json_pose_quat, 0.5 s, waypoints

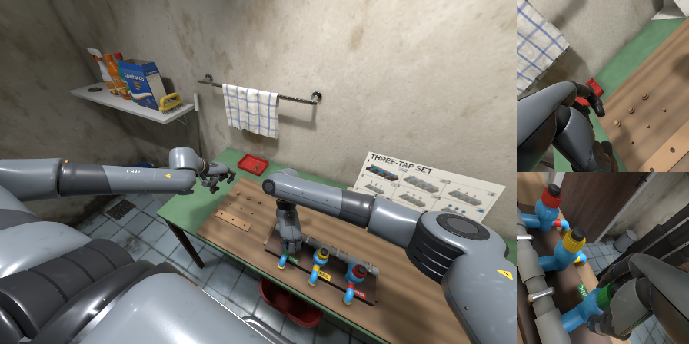R 408 73 117, 0 2 -100, -83 -56 -1, 36, tips 17 20 124, 26 73 125, 6 72 124, -14 43 56. L 456 388 182, 1 0 -100, -99 16 -1, 22, tips 17 -19 107, 26 -73 109, 6 -44 74, -13 -40 66. Base. Camera 122 40 704, 63 35 -70, 48 -88 0
{"right": {"position": [0.408, 0.073, 0.117], "rotation": [0.008, -0.884, 0.467, 0.002], "gripper": 0.036, "thumb": [0.017, 0.020, 0.124], "index": [0.026, 0.073, 0.125], "middle": [0.006, 0.072, 0.124], "ring": [-0.014, 0.043, 0.056]}, "left": {"position": [0.456, 0.388, 0.182], "rotation": [0.006, -0.650, 0.760, -0.002], "gripper": 0.022, "thumb": [0.017, -0.019, 0.107], "index": [0.026, -0.073, 0.109], "middle": [0.006, -0.044, 0.074], "ring": [-0.013, -0.040, 0.066]}, "base": [0.000, 0.000, 0.000]}

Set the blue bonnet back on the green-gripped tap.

{"right": {"position": [0.409, 0.075, 0.111], "gripper": 0.021, "thumb": [0.018, 0.039, 0.120], "index": [0.026, 0.062, 0.123], "middle": [0.005, 0.063, 0.121], "ring": [-0.013, 0.043, 0.056]}, "left": {"index": [0.027, -0.073, 0.109]}}
